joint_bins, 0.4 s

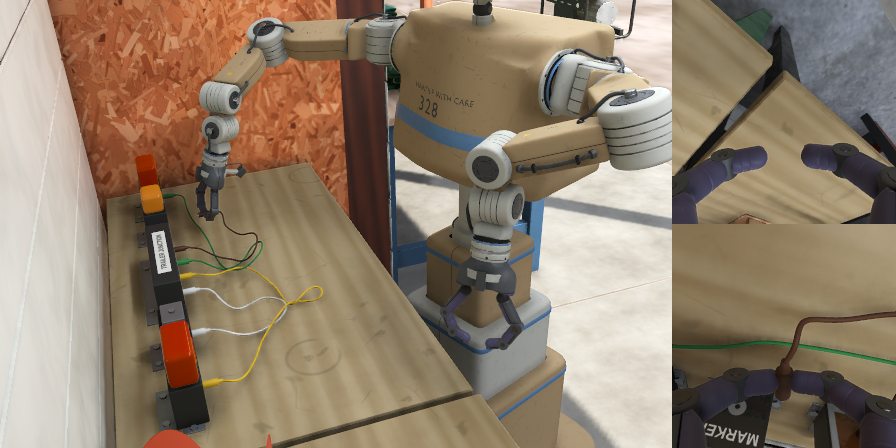R joints 93 61 -118 86 -54 -12 34, 445 -506 851, 27 -15 -95, 16 98 -10, 6, tips 0 -12 129, 0 11 130. L joints 107 47 -119 123 -72 -18 98, 386 340 918, 28 13 -95, -42 91 0, 24, tips 0 21 130, 0 -20 130. Torso joints 524. Base. Camera 1060 932 1631, -51 -72 -48, -80 60 -6

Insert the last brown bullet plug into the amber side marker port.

111 124 132 90 149 138 131 0 128 128 128 128 128 128 128 128 128 128 128 128 128 48 128 128 128 128 128 128 128 128 128 128
